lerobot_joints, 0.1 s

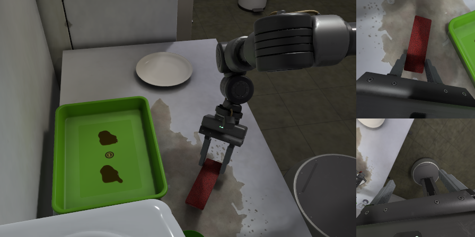R joints 142 -15 -115 79 -58 56 -171, 448 90 1129, 0 0 -100, 0 -100 0, 110. L joints 101 52 -138 105 -82 -20 66, 404 576 785, -10 58 -81, 98 17 0, 47. Torso joints 661. Camera 181 1109 1521, 38 -60 -71, -83 -56 3
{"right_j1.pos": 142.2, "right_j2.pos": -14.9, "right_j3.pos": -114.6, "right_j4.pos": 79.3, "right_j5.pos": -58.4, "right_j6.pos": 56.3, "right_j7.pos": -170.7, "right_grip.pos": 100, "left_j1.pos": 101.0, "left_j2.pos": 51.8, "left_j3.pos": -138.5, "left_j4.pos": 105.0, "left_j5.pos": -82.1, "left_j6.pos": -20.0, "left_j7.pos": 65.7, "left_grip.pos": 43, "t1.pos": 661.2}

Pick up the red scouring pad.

{"right_j1.pos": 142.3, "right_j2.pos": -15.1, "right_j3.pos": -114.7, "right_j4.pos": 79.0, "right_j5.pos": -58.5, "right_j6.pos": 56.6, "right_j7.pos": -170.9, "right_grip.pos": 100, "left_j1.pos": 107.5, "left_j2.pos": 53.9, "left_j3.pos": -139.2, "left_j4.pos": 105.9, "left_j5.pos": -83.0, "left_j6.pos": -20.7, "left_j7.pos": 56.5, "left_grip.pos": 34, "t1.pos": 660.2}
